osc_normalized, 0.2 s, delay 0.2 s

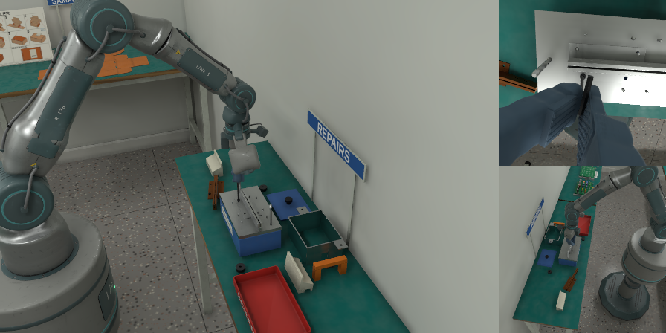R 523 214 168, -4 1 -100, -5 -100 -1, 3. Base. Camera 438 -901 898, 9 84 -53, 99 -13 -3

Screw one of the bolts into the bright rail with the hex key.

[-0.003, 0.000, -0.010, 0.000, 0.000, 0.000, 1.00, 0.000, 0.000, 0.000]
